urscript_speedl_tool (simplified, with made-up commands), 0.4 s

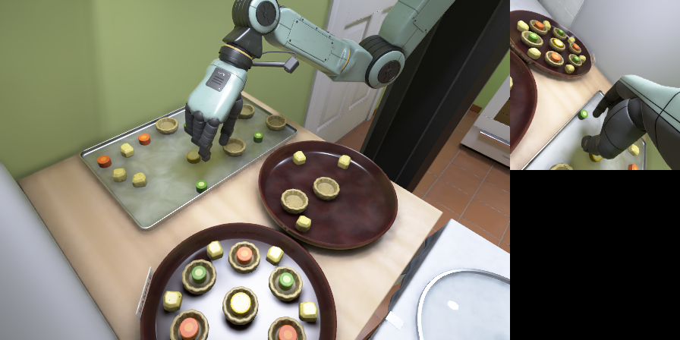R -52 426 481, -10 100 0, -50 -5 -86, 25, tips 19 26 149, 19 87 150, 8 52 89, -14 49 79. Base. Camera 511, 5 71 70, 100 -7 0

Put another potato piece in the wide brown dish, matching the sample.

speedl(in_tool([-0.136, 0.133, 0.023, -0.05, -0.06, -0.51]), a=5)
rq_move(201)
set_thumb([0.000, 0.000, 0.000])
set_index([0.000, 0.000, 0.000])
set_middle([0.000, 0.000, 0.000])
set_ring([0.000, 0.000, 0.000])
set_base([0.000, 0.000, 0.000])
